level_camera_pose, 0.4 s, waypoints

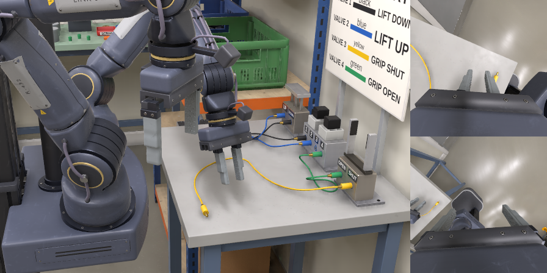R -43 334 727, 0 100 0, -41 0 -91, 110. L 68 576 1056, 19 94 -29, -86 1 -51, 29. Base. Camera 663, 0 41 91, 100 -1 0
R489583432500600500459500409110 L517644514519594471414501449029 B500500500

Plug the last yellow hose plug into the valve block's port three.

L501651511508594467403500477029 B501499500
